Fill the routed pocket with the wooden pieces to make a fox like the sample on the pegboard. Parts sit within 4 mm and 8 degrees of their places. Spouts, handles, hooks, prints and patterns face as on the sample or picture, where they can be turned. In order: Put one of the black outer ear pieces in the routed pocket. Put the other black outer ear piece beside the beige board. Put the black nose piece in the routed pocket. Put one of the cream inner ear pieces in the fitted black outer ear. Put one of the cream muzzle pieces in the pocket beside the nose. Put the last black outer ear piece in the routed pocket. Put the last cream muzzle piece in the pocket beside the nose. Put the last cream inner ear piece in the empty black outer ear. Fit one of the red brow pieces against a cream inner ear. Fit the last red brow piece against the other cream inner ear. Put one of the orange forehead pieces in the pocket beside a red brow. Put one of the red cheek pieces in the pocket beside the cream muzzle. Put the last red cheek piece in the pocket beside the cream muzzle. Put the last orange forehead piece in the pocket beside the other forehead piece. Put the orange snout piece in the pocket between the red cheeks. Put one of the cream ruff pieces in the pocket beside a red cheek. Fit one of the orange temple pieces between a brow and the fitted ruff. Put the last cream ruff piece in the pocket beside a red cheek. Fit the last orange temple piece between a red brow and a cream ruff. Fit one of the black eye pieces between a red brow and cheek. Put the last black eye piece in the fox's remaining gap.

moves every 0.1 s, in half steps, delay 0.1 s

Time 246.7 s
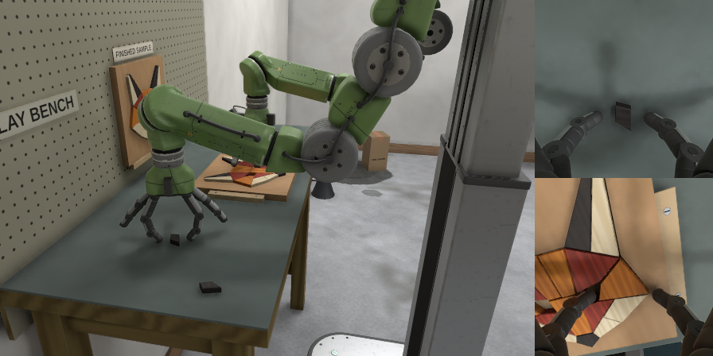C524 R493604529500600500544500590126t518398629i518604628m482541647r482458647e569548514 L453608432500600500599500513126t518600631i518397628m482469647r482531647e528559420

Rm500499500r500501500
Rr500502500
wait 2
Lm500503501r500497501
hold
Lr500497501
Lm500504500r500496500
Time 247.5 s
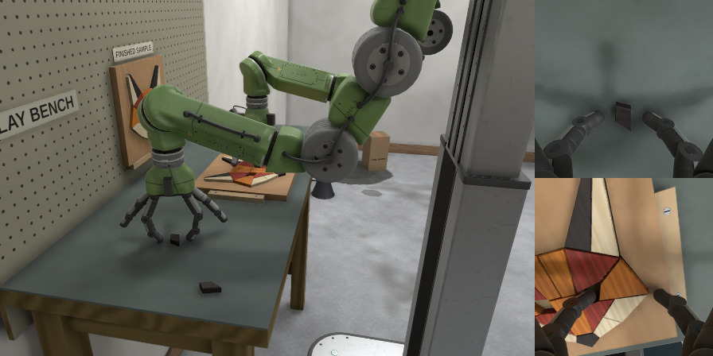C524 R493604529500600500544500590126t518398629i518604628m482542647r482459647e569548514 L453608432500600500599500513126t518600631i518397628m482471648r482529648e528559420

Lm500504500r500496500
Lm500504500r500495500
Lm500504500r500495500
Lm500505500r500495500
Lm500505500r500495500
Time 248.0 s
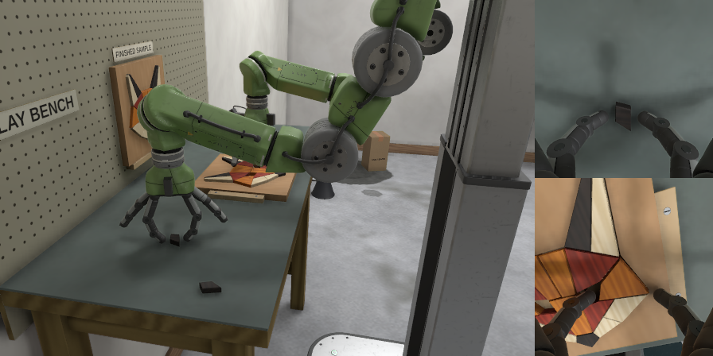C524 R493604529500600500544500590126t518398629i518604628m482542647r482459647e569548514 L453608432500600500599500513126t518600631i518397628m482475648r482524648e528559420

Lm500505500r500495500
Lm500505499r500495499
Lm500505499r500494499
Lm500505499r500495499
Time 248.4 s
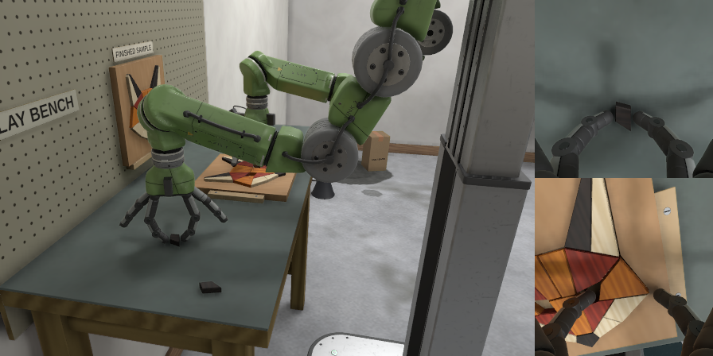C524 R493604529500600500544500590126t518398629i518604628m482542647r482459647e569548514 L453608432500600500599500513126t518600631i518397628m482481648r482518648e528559420

Lm500505499
Lr500495499
Lm500505499r500494498
hold
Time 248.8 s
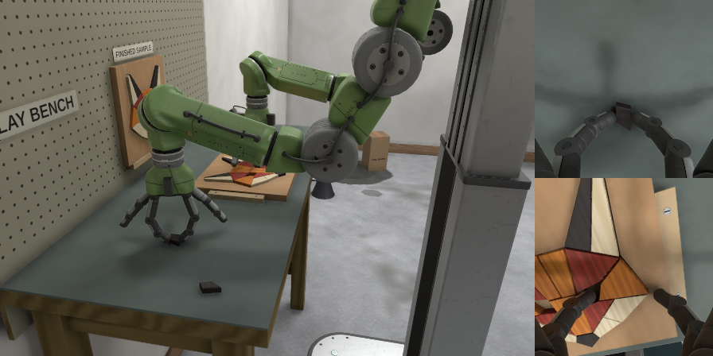C524 R493604529500600500544500590126t518398629i518604628m482542647r482459647e569548514 L453608432500600500599500513126t518600631i518397628m482484647r482516647e528559420

Lr500493497
Lm500506498
hold
hold
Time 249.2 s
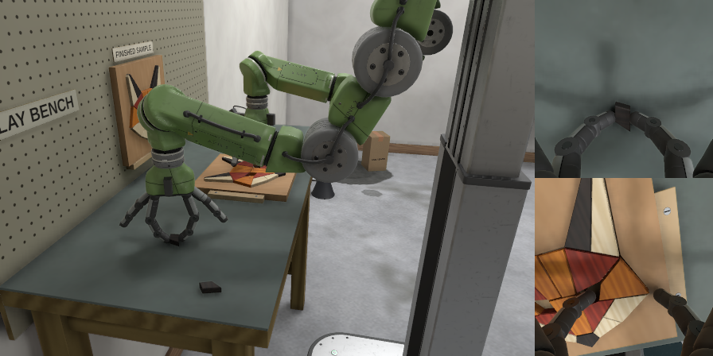C524 R493604529500600500544500590126t518398629i518604628m482542647r482459647e569548514 L453608432500600500599500513126t518600631i518397628m482483648r482514647e528559420

hold
R502486500 L502486500
R502472502 L502474502
R502456508 L504460507500508500500
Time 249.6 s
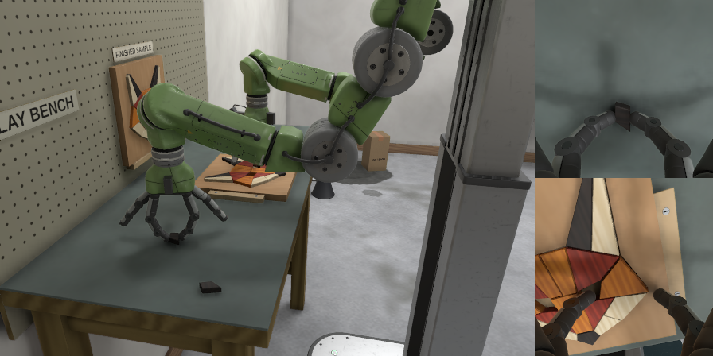C524 R493602529500600500544500590126t518398629i518604628m482541647r482459647e569548514 L453606432500600500599500513126t518600631i518397628m482484647r482514647e528559420

R505446521500506500500 L510454516500520500500
R512448553500516500500 L521456540500546500500
R519458586500526500500 L532466562500572500500
R523474610500534500500 L541476581500592500500
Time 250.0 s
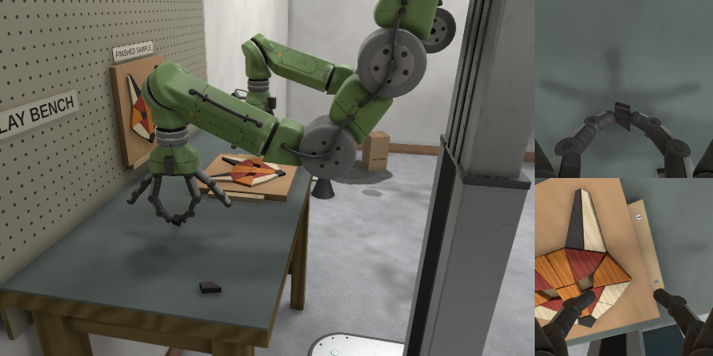C524 R495592536500600500551500586126t518398629i518604628m482541647r482459647e568544515 L456598438500600500600500491126t518600631i518397628m482484647r482514647e528558421

R523484622500538500500 L544486588500602500500
R524496624502538500500 L545494590500604498500
R522500618502536500500 L544496586500602498500
R522504606502532500500 L544496584500600500500
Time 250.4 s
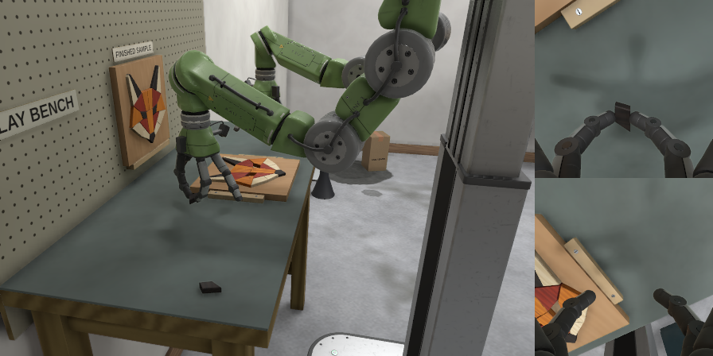C524 R499590561500600499571501570126t518398629i518604628m482541647r482459647e564543519 L465595456500600500569500428126t518600631i518397628m482484647r482514647e531557425

R518504590502528500500 L543498583502600500500
R513504567502520500500 L544498584502600500500
R510502543502514500500 L544500584502600498500
R506500519 L543500583500600500500
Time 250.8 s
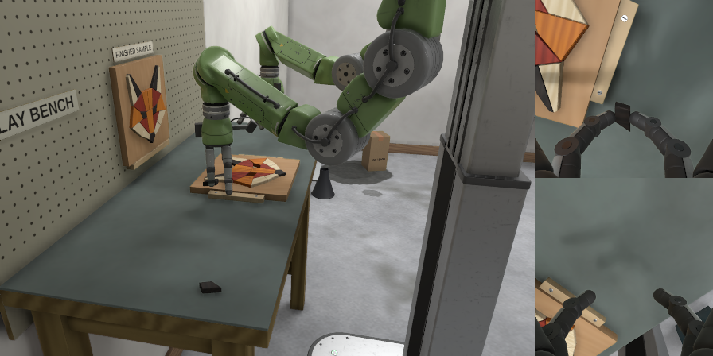C524 R502591578500600499582501557126t518398629i518604628m482541647r482459647e559542527 L473595474500600500505500400126t518600631i518397628m482484647r482514647e533556430

L543500583502600500500
R502498498 L543500583502600500500
L543502583502600500500
L543504583502598500500
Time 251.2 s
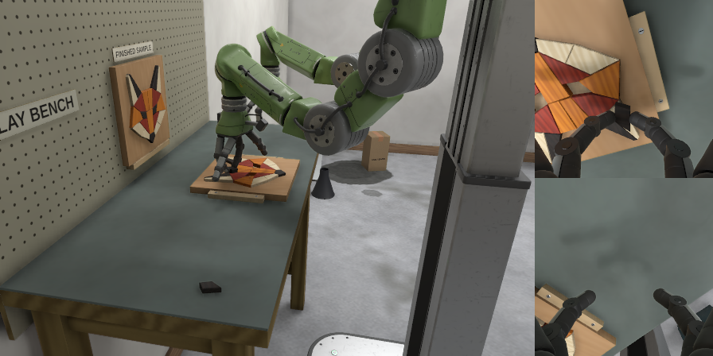C524 R503591579500600500583500555126t518398629i518604628m482541647r482459647e559542528 L482596491500600499438499422126t518600631i518397628m482484647r482514647e533553436

L541502583502598500500
L539502575502590500500
L535502564502578500500
L527502545502556500500
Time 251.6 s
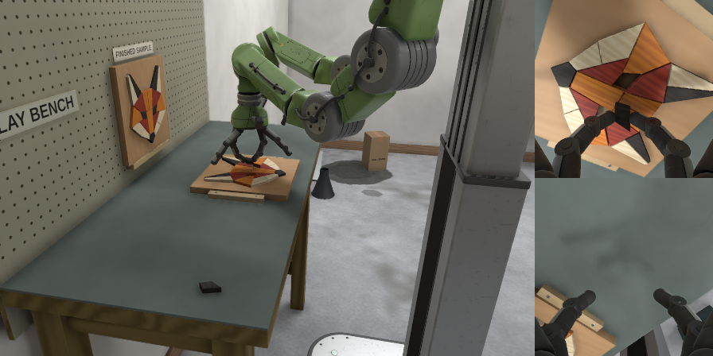C524 R503591579500600500583500555126t518398629i518604628m482541647r482459647e559542528 L490597508500600499403500477126t518600631i518397628m482484647r482514647e533550445

L517500529502538500500
L509500512
L503498503500506502500
hold
